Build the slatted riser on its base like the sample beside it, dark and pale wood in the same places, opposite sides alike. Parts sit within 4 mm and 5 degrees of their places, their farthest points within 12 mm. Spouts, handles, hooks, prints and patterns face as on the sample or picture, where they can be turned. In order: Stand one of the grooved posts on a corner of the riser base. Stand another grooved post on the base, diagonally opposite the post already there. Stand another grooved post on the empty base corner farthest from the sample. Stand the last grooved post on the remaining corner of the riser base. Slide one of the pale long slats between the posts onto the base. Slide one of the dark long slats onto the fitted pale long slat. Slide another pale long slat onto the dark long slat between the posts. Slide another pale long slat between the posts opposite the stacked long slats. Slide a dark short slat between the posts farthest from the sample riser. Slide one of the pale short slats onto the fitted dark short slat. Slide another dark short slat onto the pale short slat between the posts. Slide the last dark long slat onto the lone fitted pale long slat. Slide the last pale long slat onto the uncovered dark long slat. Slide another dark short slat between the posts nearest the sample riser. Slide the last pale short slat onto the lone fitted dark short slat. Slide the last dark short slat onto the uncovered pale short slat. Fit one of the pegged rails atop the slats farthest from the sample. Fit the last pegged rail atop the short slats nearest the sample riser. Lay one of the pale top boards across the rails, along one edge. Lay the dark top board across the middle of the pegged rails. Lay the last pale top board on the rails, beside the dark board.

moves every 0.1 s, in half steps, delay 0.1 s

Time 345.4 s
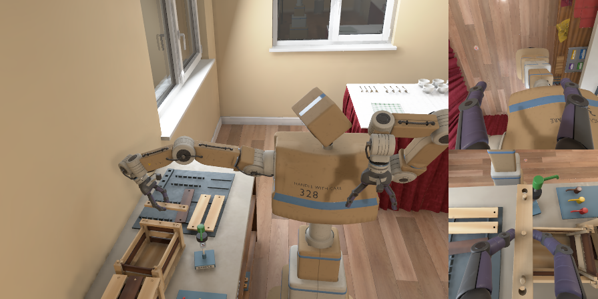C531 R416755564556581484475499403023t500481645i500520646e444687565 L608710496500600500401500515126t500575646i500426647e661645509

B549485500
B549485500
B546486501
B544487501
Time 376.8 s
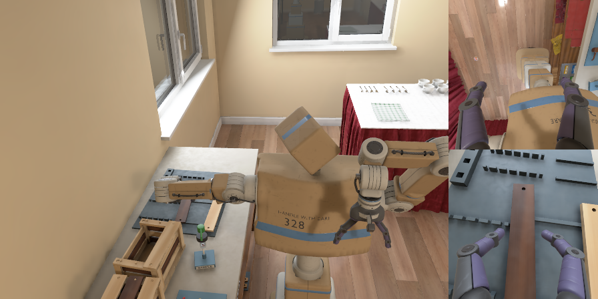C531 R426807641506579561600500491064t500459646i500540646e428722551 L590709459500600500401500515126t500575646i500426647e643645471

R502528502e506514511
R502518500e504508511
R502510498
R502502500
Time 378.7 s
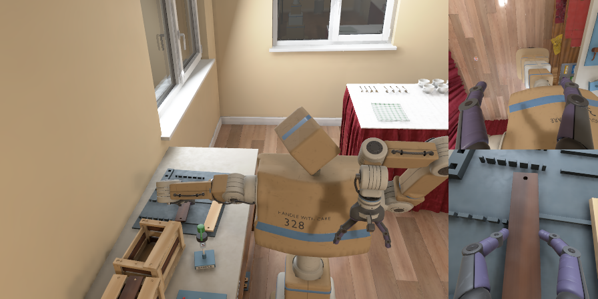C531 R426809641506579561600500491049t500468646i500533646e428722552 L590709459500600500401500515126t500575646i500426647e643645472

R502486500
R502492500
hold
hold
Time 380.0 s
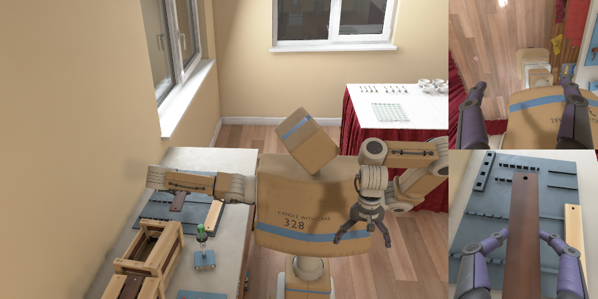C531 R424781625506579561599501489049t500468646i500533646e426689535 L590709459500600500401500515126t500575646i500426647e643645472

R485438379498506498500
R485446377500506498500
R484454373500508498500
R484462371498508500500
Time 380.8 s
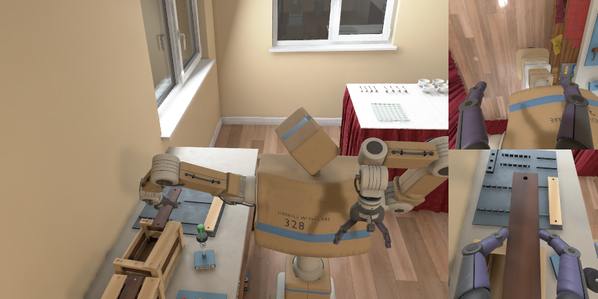C531 R416762571512579561598500481049t500468646i500533646e444666501 L590709458500600500401500515126t500575646i500426647e643645472

R483504377498506500500e515490487
R487516388498506500500e501504494
R491528419e485518501
R495536450e476524510
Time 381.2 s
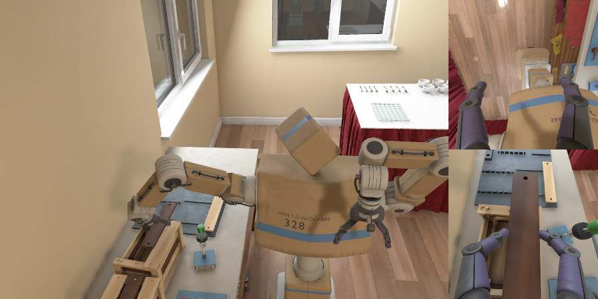C531 R413765545514579560597499477049t500468646i500533646e445667499 L590710458500600500401500515126t500575646i500426647e643645472

R500532478500502500500e475522512
R501524494e480520510
R502514500498500502500e486512510
R504510501e490508508
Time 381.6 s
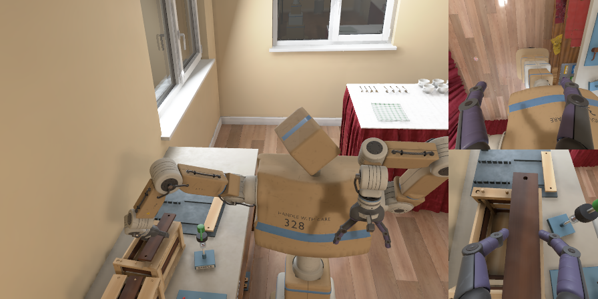C531 R412771541515579560597499476049t500468646i500533646e441670501 L590709458500600500401500515126t500575646i500426647e643645472

R504506503e490508508
R502504502e490510508
Re492506509
R502500502500500500500
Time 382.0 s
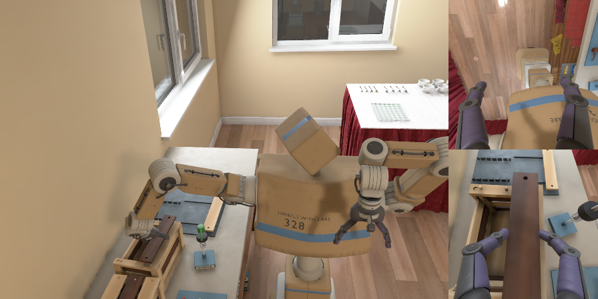C531 R412773540515579559597499476049t500468646i500533646e439671504 L590709458500600500401500515126t500575646i500426647e643645472

hold
hold
R504496501
hold
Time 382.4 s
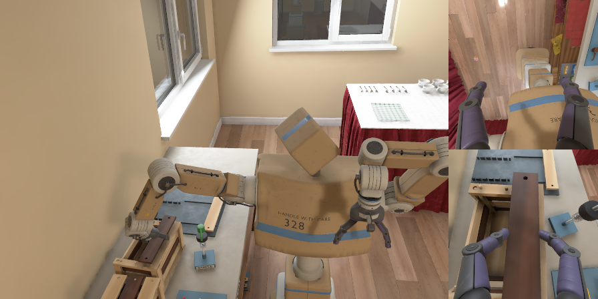C531 R412774541515579559597499476049t500468646i500533646e439671504 L590709458500600500401500515126t500575646i500426647e643645472

hold
hold
R487500504500500498500
R472502507501500496500
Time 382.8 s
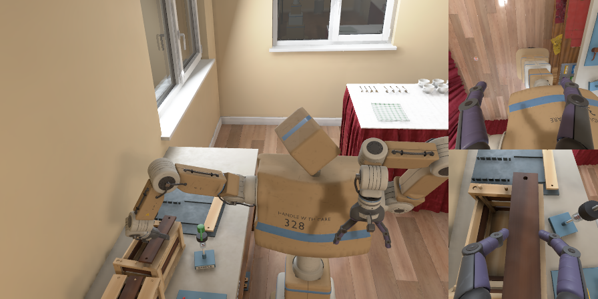C531 R411774541515579560597499476049t500468646i500533646e438672504 L590709458500600500401500515126t500575646i500426647e643645472

R460504509499502494500
R455504510499502494500
R462504509
R473504505500500498500
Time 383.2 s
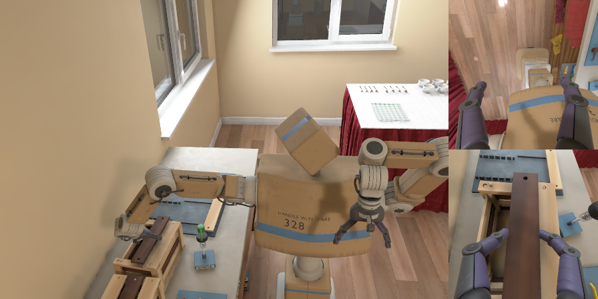C531 R402775542519578559597495475049t500468646i500533646e435680503 L589709458500600500401500515126t500575646i500426647e643645472

R487504504
R498504502
hold
hold
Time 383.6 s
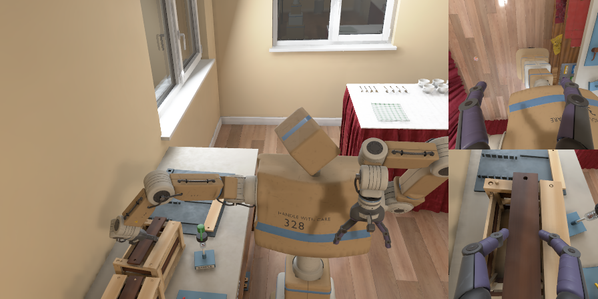C531 R400777542520578559597494475049t500468646i500533646e434682503 L590709458500600500401500515126t500575646i500426647e643645472

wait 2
R502498502
R502502502498500500500
R502504502498500498500
R502504502499498496500
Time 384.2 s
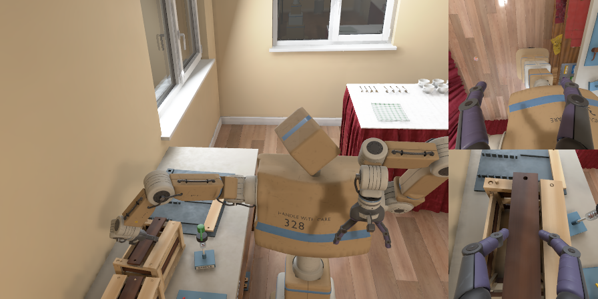C531 R400778542520578559597494475049t500468646i500533646e433683503 L590709458500600500401500515126t500575646i500426647e643645472

R502504502499498496500
R502504500497500495500
R502504500499500496500
R502504500
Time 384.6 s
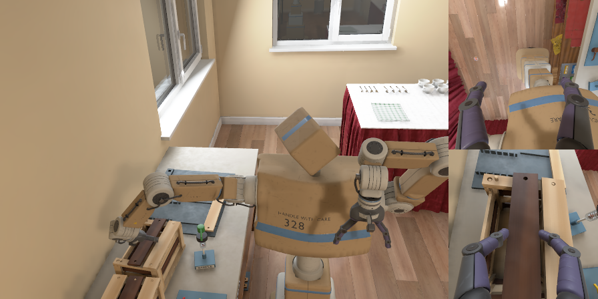C531 R400779542523578558597490476049t500468646i500533646e432685503 L590709458500600500401500515126t500575646i500426647e643645472

R502496500
hold
hold
hold
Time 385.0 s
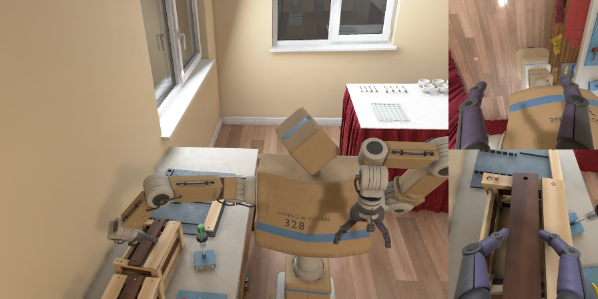C531 R399779542523578558597489476049t500468646i500533646e432686503 L590709458500600500401500515126t500575646i500426647e643645472

hold
hold
R502496502498500500500t500527491i500461485
Rt500512497i500482496
R499496504500500500500t500499500i500501500
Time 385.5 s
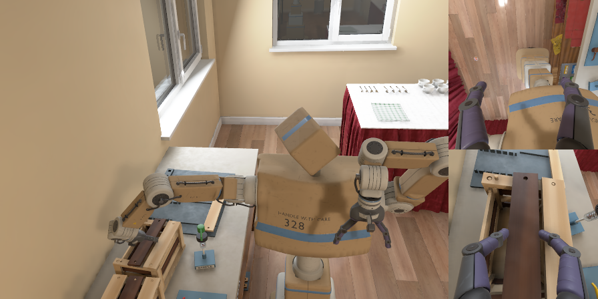C531 R399779542523578558596489476050t500467646i500534646e432685504 L590709458500600500401500515126t500575646i500426647e643645472

R497494504t500497500i500502500
R497492504t500495500i500503500
R500488502t500492500i500504500
R504476501t500494500i500504500
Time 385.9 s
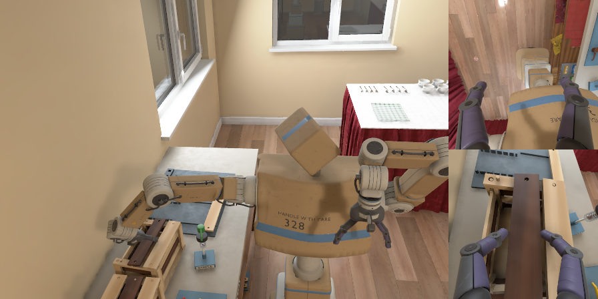C531 R398778543523578558596489476060t500462646i500539647e432685503 L590709458500600500401500515126t500575646i500426647e643645472

R512466500
R533472496i500501500
R553484492
R551492491i500499500
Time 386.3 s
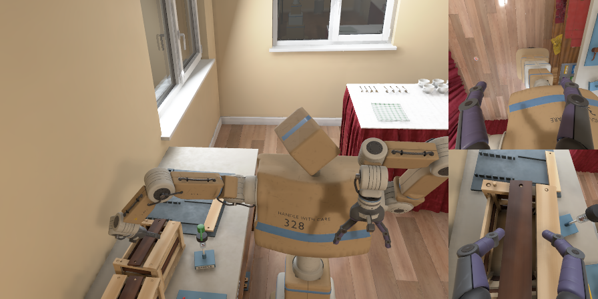C531 R404773541523578558597489476066t500459646i500541647e435678503 L590709458500600500401500515126t500575646i500426647e643645472

R540496493
R525500497
R515502499
R508500500
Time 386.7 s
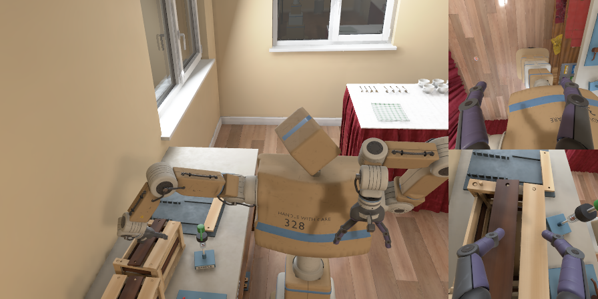C531 R410774540523578558597489476065t500459646i500541647e437675504 L590709458500600500401500515126t500575646i500426647e643645472

hold
hold
hold
R502500502
R502504502
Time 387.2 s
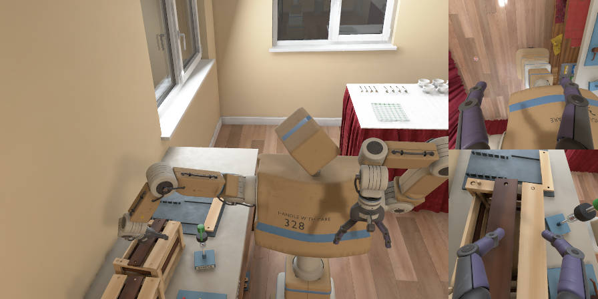C531 R410774540523578558596489476065t500459646i500541647e437675504 L590709458500600500401500515126t500575646i500426647e643645472

R502508502
R504508503
R504506503
R504506503t500500501
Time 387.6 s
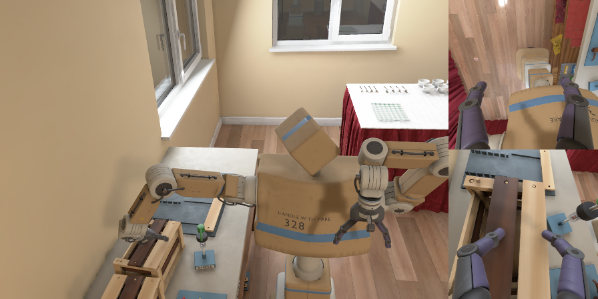C531 R410776540523578558596489476065t500459645i500541647e436677504 L590709458500600500401500515126t500575646i500426647e643645472

R502508502
R504512503
R504514503
R502498502498500498500t500498501
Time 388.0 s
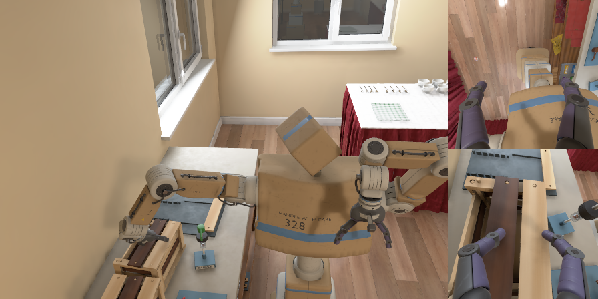C531 R410776540522578559597492476064t500461646i500541647e435678503 L590710458500600500401500515126t500575646i500426647e643645472

hold
Rt500498501
Rt500498500
hold
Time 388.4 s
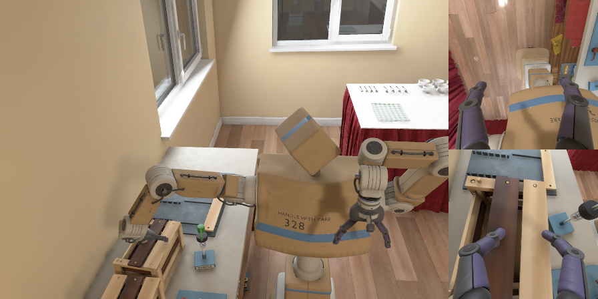C531 R410776540522578559597491476064t500460646i500541647e436677503 L590709458500600500401500515126t500575646i500426647e643645472

hold
R506478503t500498500
R507456505
R516436521t500499500
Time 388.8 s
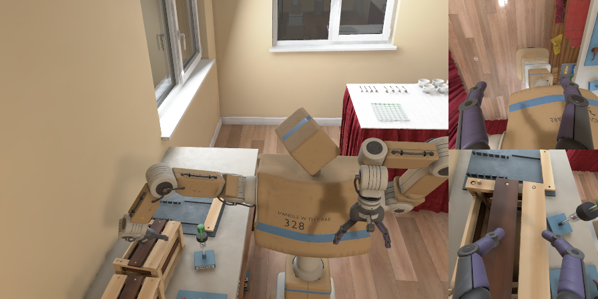C531 R410774540522578558597490476066t500458646i500541647e436676504 L589709458500600500401500515126t500575646i500426647e643645472

R529426540500500500500t500501500
R546438570500498502500
R561456593
R571478607502500502500
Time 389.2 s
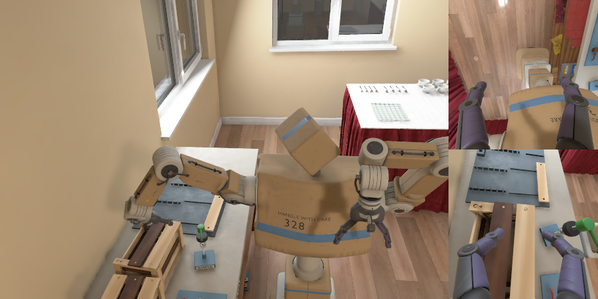C531 R419760554521579558597491477066t500459646i500541647e444660513 L590709458500600501401500515126t500575646i500426647e643645472

R573494610502500502500
R573506608501498504500
R573516608
R572524603502498502500
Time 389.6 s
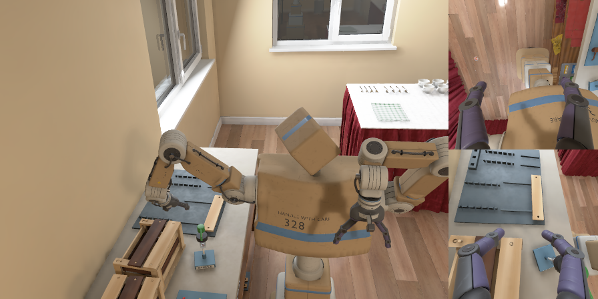C531 R434762576519579558597493478066t500459646i500541647e446655525 L590709458500600501401500515126t500575646i500426647e643645472

R571530605504498503500
R568538603503498505500
R566544600501498504500
R567552598501498504500
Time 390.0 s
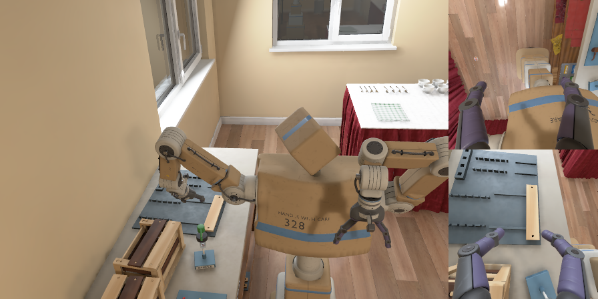C531 R448770598517579559598495479065t500459646i500541647e441661539 L590709458500600501401500515126t500575646i500426647e643645472

R567560598
R562570591502498502500
R555578584501498504500e451626543
R538578564e442666495
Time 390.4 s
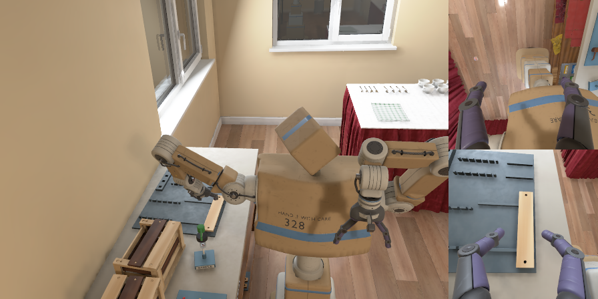C531 R460783614515579559598497479065t500459646i500541647e434675550 L590709459500600501401500515126t500575646i500426647e643645472

R527578548502498502500e450686466
R521566527
R516554513
R507538505
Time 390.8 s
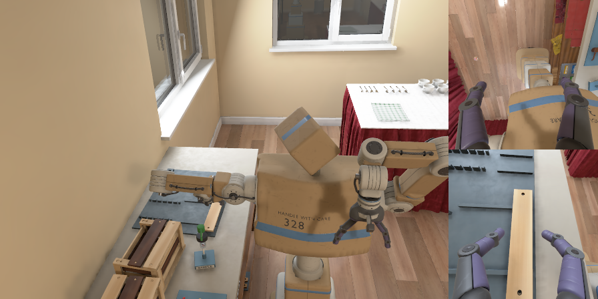C531 R466800623514579560598498480065t500459646i500541647e425711547 L589709458500600500401500515126t500575646i500426647e643645472

R504524503
R502512500
R502506500
hold
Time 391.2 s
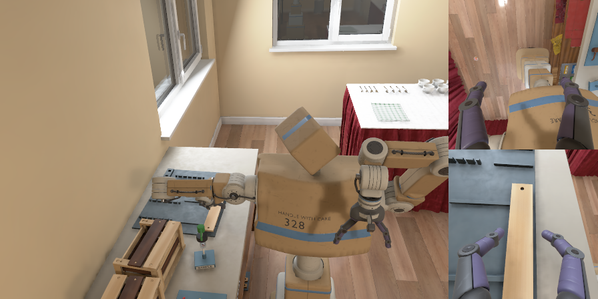C531 R466804623513579560598498480065t500459646i500541647e426716547 L590709459500600500401500515126t500575646i500426647e643645472

hold
hold
R497514504500500502500
R495530507
R497534506500498502500e506530503
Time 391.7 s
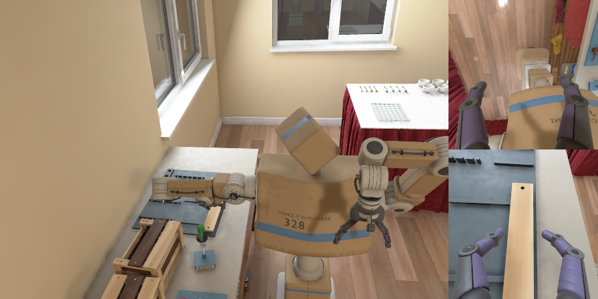C531 R465806624513579560598499480065t500459646i500541647e426719547 L590709458500600500401500515126t500575646i500426647e643645472

R499530504e505522505
R502518502e503512505
R502512500
hold
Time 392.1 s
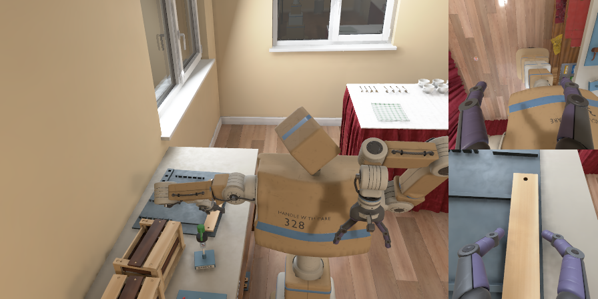C531 R465812624512579560598499481065t500459646i500541647e427723548 L590709459500600500401500515126t500575646i500426647e643645472

hold
hold
Rt500512500i500488500
hold
